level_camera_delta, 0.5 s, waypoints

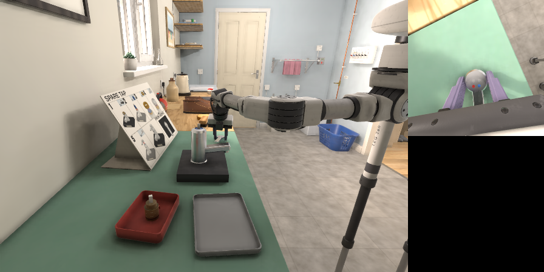R 83 365 999, 6 93 36, 98 1 -19, 41. Camera 383, 0 34 94, 100 -1 0

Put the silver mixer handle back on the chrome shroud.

R495427492500468500490
